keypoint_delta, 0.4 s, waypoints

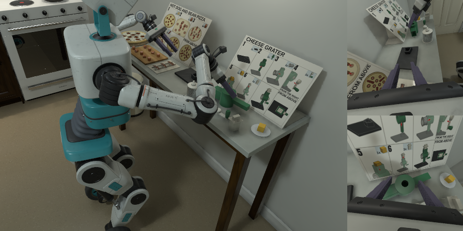R 298 654 1070, 63 76 14, 22 0 -98, 92. L 25 618 1389, 70 59 -40, -59 18 -79, 39. Base. Camera 737, 3 61 79, 100 -5 0

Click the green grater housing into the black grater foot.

R503506500508500463491499537 L500500500 B500500500
